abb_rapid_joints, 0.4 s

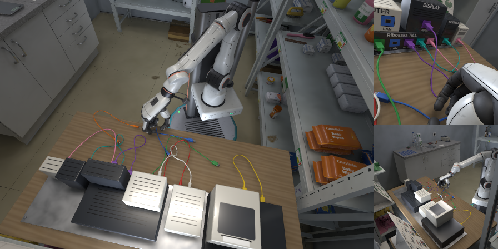R joints 57 -12 125 -15 33 22, 355 -414 35, 21 4 -98, 20 -98 0, 5, tips 25 48 155, 26 85 156, 9 62 105, -14 57 94, -30 55 85. Torso joints 284. Base. Camera 854 -434 810, -54 18 -82, 24 97 5
MoveAbsJ [57.1,-12.3,125.2,-15.2,33.2,21.5], vmax, fine, tool0;
g_MoveTo 4.5;
Set_thumb [24.8,47.8,154.7];
Set_index [25.7,85.4,156.5];
Set_middle [9.1,61.8,105.3];
Set_ring [-14.2,57.1,93.8];
Set_little [-30.4,55.5,84.8];
Set_torso [284.2];
Set_base [0.0,0.0,0.0];

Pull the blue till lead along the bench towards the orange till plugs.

MoveAbsJ [53.5,-8.2,123.0,-20.1,31.6,29.6], vmax, fine, tool0;
g_MoveTo 4.1;
Set_thumb [24.8,47.9,154.7];
Set_middle [8.3,61.4,105.2];
Set_ring [-14.1,57.5,94.1];
Set_little [-30.2,55.0,85.1];
Set_base [0.0,-0.1,0.0];
